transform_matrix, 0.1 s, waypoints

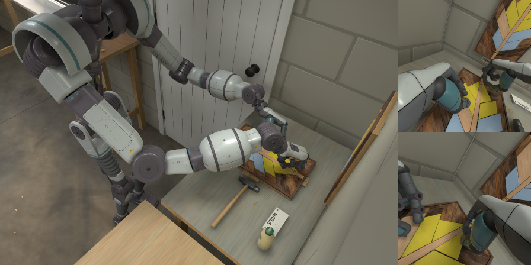R 847 97 910, 10 4 -99, 91 39 10, 0, tips 24 48 132, 28 65 135, 9 54 85. L 747 192 914, 23 -77 -60, -93 -36 9, 0, tips 22 -44 153, 24 -72 155, 8 -54 93. Base. Camera 787 -750 1897, -27 63 -73, 90 43 3
right matrix: -0.395 0.914 0.097 0.847 0.919 0.393 0.039 0.097 -0.002 0.104 -0.995 0.910; gripper: 0.000; thumb: 0.024 0.048 0.132; index: 0.028 0.065 0.135; middle: 0.009 0.054 0.085
left matrix: 0.282 -0.930 0.234 0.747 -0.532 -0.355 -0.768 0.192 0.798 0.092 -0.595 0.914; gripper: 0.000; thumb: 0.022 -0.044 0.153; index: 0.024 -0.072 0.155; middle: 0.008 -0.054 0.093
base: 0.000 0.000 0.000

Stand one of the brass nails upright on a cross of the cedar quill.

right matrix: -0.381 0.920 0.094 0.847 0.924 0.380 0.033 0.097 -0.005 0.100 -0.995 0.910; thumb: 0.024 0.050 0.132; index: 0.028 0.063 0.134; middle: 0.009 0.054 0.084
left matrix: 0.280 -0.932 0.229 0.747 -0.537 -0.350 -0.767 0.191 0.796 0.091 -0.599 0.915; gripper: 0.001; thumb: 0.022 -0.043 0.153; index: 0.024 -0.073 0.155; middle: 0.009 -0.054 0.093
